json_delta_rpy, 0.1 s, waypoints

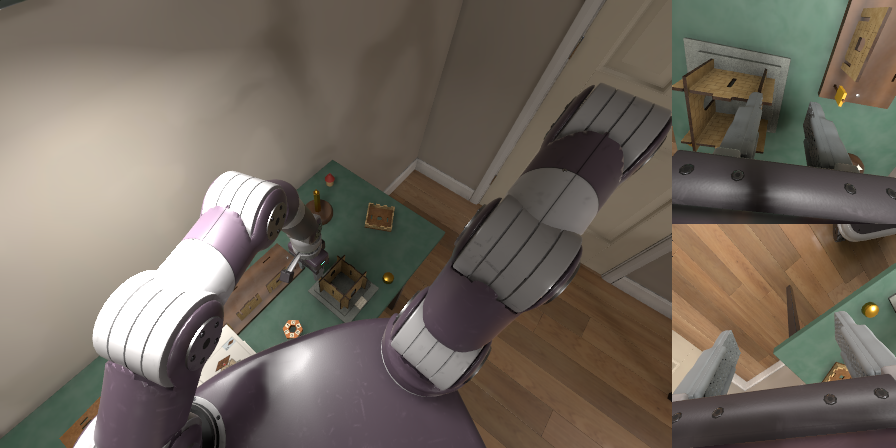R 225 -507 1050, 0 0 -100, 0 100 0, 94. L 378 -87 944, 1 -1 -100, 87 50 1, 42. Base. Camera 7 -27 1752, 51 -18 -84, -34 -94 0

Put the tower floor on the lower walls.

{"right": {"position": {"x": 0.6, "y": 0.0, "z": 0.1}, "rotation": {"roll": -0.1, "pitch": -0.1, "yaw": 0.0}}, "left": {"position": {"x": -5.7, "y": 78.7, "z": 0.4}, "rotation": {"roll": 0.2, "pitch": 0.8, "yaw": -0.5}}, "base": {"forward": 0.3, "left": 0.3, "turn_left": 0.0}}
